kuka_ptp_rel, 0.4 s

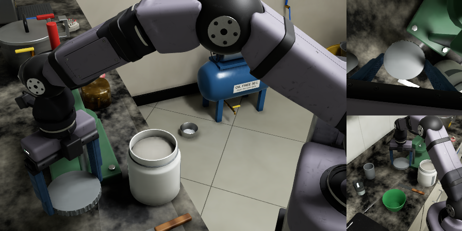R joints 79 48 71 0 60 -149, 161 -516 87, 0 0 -100, -94 35 0, 108. Torso joints 882. Camera 548 -132 656, -74 -31 -60, -38 92 0

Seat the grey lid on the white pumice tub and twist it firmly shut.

PTP_REL {A1 1.86, A2 -12.62, A3 7.82, A4 0.36, A5 5.04, A6 -1.52}
GRIP(98.3)
